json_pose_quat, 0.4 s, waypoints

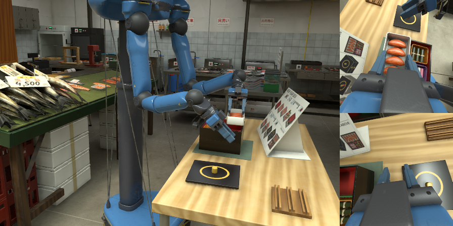R 583 -267 948, 69 18 -70, 26 -97 0, 42. L 533 -22 1004, 19 -72 -67, -97 -26 1, 55. Base. Camera 894 -1407 1345, -45 86 -25, 88 47 2
{"right": {"position": [0.583, -0.267, 0.948], "rotation": [0.050, -0.913, -0.118, -0.387], "gripper": 0.042}, "left": {"position": [0.533, -0.022, 1.004], "rotation": [0.249, 0.725, -0.556, 0.319], "gripper": 0.055}, "base": [0.000, 0.000, 0.000]}

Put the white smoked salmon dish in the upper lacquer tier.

{"right": {"position": [0.583, -0.266, 0.948]}, "left": {"position": [0.530, -0.048, 0.996], "rotation": [0.260, 0.702, -0.583, 0.314], "gripper": 0.058}, "base": [0.000, 0.000, -0.001]}
